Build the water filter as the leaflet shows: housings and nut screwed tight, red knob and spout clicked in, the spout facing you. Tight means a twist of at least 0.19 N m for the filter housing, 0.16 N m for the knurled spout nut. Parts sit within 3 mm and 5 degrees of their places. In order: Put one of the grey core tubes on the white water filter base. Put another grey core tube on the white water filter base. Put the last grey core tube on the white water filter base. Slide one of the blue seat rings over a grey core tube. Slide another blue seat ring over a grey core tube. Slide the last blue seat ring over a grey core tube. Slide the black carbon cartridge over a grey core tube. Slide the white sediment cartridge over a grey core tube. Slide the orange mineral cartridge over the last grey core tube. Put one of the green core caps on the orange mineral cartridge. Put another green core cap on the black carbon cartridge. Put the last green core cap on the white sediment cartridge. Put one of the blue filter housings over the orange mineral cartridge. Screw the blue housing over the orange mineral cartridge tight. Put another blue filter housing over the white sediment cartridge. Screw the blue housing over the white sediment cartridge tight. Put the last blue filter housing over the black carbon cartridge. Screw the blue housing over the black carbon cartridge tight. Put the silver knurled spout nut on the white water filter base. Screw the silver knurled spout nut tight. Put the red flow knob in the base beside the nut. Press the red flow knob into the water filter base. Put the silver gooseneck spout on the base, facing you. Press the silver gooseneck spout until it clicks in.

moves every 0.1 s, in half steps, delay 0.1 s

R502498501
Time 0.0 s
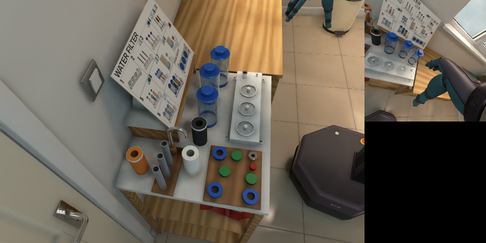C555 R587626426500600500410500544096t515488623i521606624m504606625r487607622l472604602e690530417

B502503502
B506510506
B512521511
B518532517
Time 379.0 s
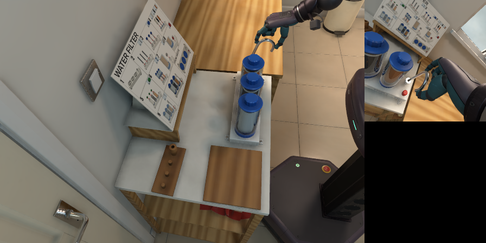C555 R565662447479598505405479523041t515509624i515585625m506545562r490543556l478542551e669563421

R509502497
R509500497
R506500498499500498500e492488494
R497498499498500494500
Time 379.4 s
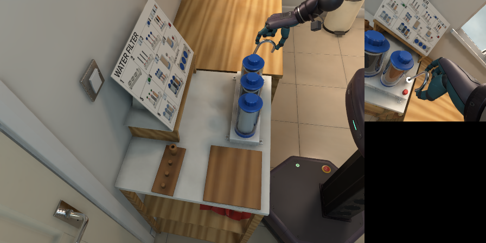C555 R566662446479598505405478523041t515509624i515585625m506545562r490543556l478542551e670563421

R490496501499500492500
R485494501499500490500
R485494501498500488500
R485494501498500488500
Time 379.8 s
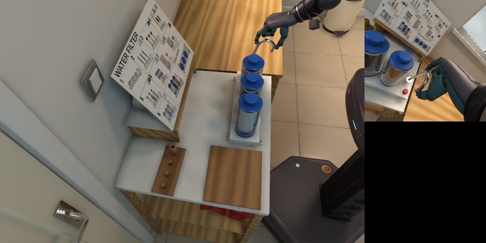C555 R565662447482598504404482523041t515509624i515586625m506545562r490543556l478542551e665559420

R485496501498500488500
R485496501498500488500
R485496501498500488500
R485496501499500490500
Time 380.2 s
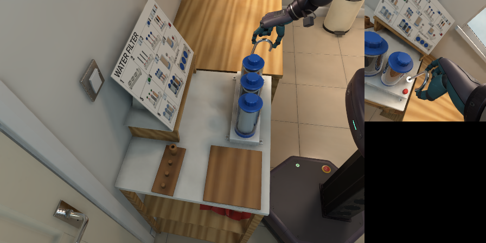C555 R563661447488599503403488523041t515509624i515586625m506545562r490543556l478542551e657554418

R486496503499500490500
R486498503499500490500
R485498501497500491500
R485500501499500490500
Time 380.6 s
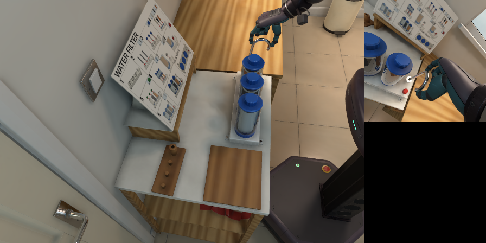C555 R561661448494600502403494523041t515509624i515586625m506545562r490543556l478542551e649550417

R485502501499500490500
R485502501499500490500
R488500502
hold
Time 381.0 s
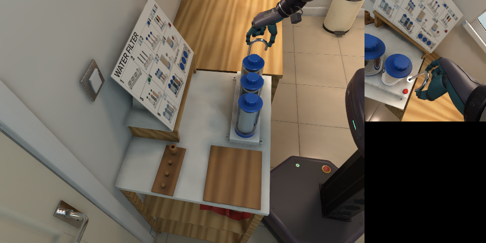C555 R558661448500600501403499523041t515509624i515585625m506545562r490543556l478542551e641547415

hold
hold
R506514498501500502500
R509530497502500506500
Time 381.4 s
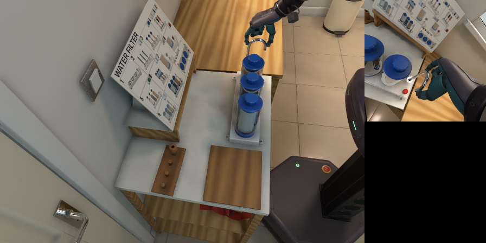C555 R557661448501600501403501523041t515509624i515585625m506545562r490543556l478542551e639547415

R511538496503500508500
R509530497t501517499i501483499
R508518497501500504500t500506500i500494500
Rt500499500i500501500
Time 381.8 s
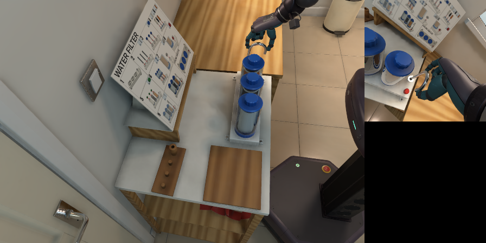C555 R558667448498600501403498523041t515509624i515586625m506545562r490543556l478542551e642551420

Rt500497500i500503500
Rt500495500i500505500
Rt500489500i500510500m500499505r500498504l501498502
Rt500491500i501509500m500498507r500499504l500499503
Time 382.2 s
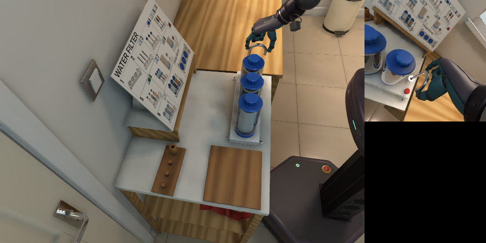C555 R559668448497600502403497523046t515506624i514589625m506545562r490543556l478542551e643552421

Ri500504500m500499509r500498507l501498506
Rt500499500i500499500m500500506
R500496500m500500505r500500504l500500503
R499492498m500500503r500500502l500500502
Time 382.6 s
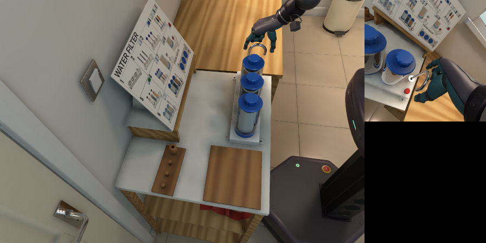C555 R559668448497600502403497523058t515497624i515597625m506543571r490541562l479540557e643552421

R499492492r500500502l500500502
R497494486
R497498486r500500502
R499498490
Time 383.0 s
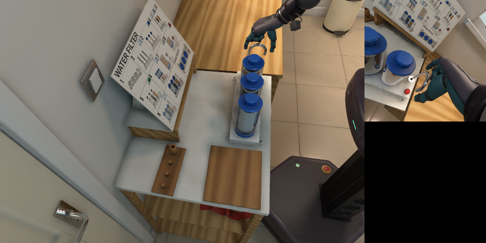C555 R559667447497600502403497523057t515497624i515596625m506543574r490541565l479540559e643551420

hold
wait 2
R501500497
R501504496
R499508496
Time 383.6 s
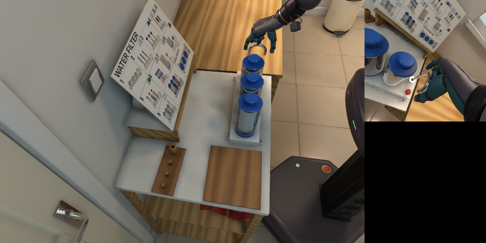C555 R558667446497600502403497523057t515497624i515596625m506543574r490541566l479540559e643551420

R499512498
R497512499
R497512499
R497514499
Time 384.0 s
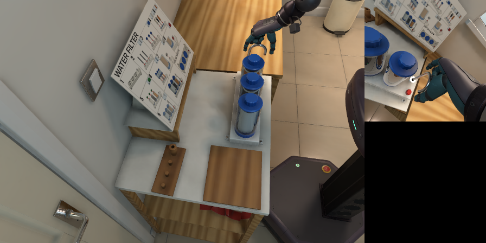C555 R558668446497600502403497523057t515497624i515596625m507543572r490541566l479540559e642552421

R497516499
hold
hold
R499512496497500499500
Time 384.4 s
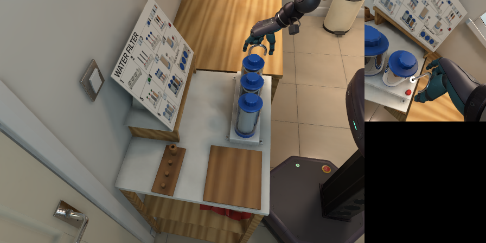C555 R558669446497600503403496523057t515497624i515596625m507542569r490541566l479540559e642553422

Rm499501506
Rm499501507
Rm499502508
R501514497
R499516496m500502509
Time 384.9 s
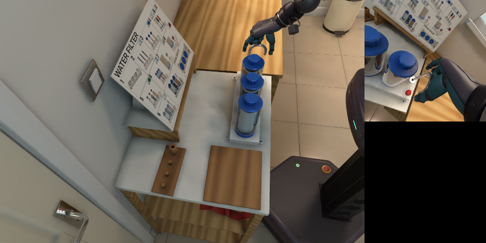C555 R557669446497600502403496524057t515497624i515596625m506542569r490541566l479540559e642553421

R499520496m500502510
R497522497m500503511
Rm500503512
hold
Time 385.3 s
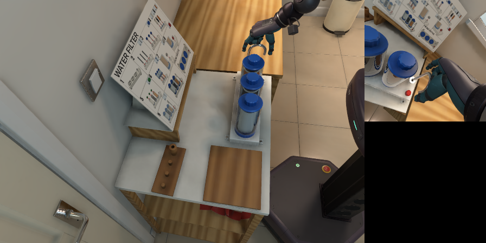C555 R557669446497600503403496524057t515497624i515596625m506543569r490541566l479540559e641553422

Rm500503513
Rm499504514
hold
R503520495m499504515
R504510494m499504516
R507498496m500505516
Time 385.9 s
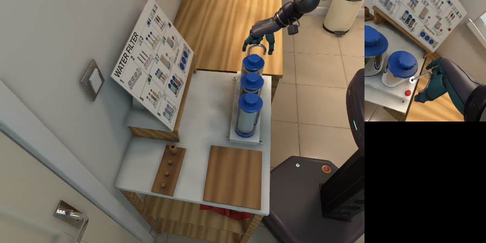C555 R557669446497600503403496524057t515497624i515596625m506543570r490541566l479540559e641553422

R507492496m500505516
R503490497m500504513
R496494506497494497500m499504511
R490500516496490493500i500499500m499500500
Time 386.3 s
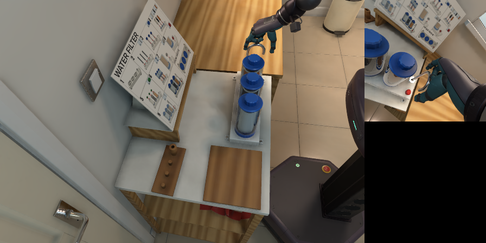C555 R558666446497600502403497523058t515497624i515596625m507545582r490541566l479540559e642551419

R489504516496490493500t500506501i500494501m500498493r500500499
R492506509t501511501i501488501m500497490r500500497l500500498
R498504501t501518501i501482501l501500497
R501504497t500516500i501485500m500499497r500500497
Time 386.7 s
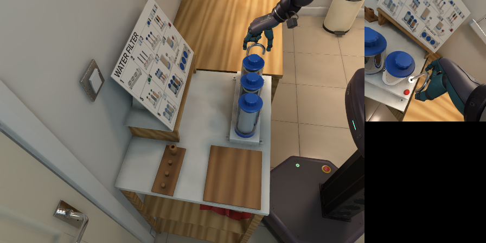C555 R557667448500600500402500519046t515505625i515587626m506544576r490541564l478540558e640551420

Rt500495499i500504499m500500499r500500502l500499502
R501504497500502500500t499502500i500496500m500500498r500500502l500500502
R502502499500500500500t500511499i501486499m500500497r500500499l500500499
Rt500519499i501480499m500500497
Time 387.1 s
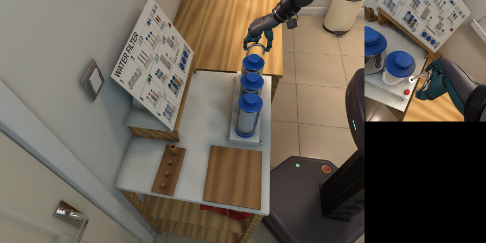C555 R556667448500600500402500519043t515507625i515586626m506543574r490540565l479539559e639552421

Rm500500497r500500497
Rt500520498i501478497m500500497r500500497l501501498
Ri502478497m500500497l501501498
Rm500500497r500500497l501501498
Rm500500497r500500497l500500498
hold
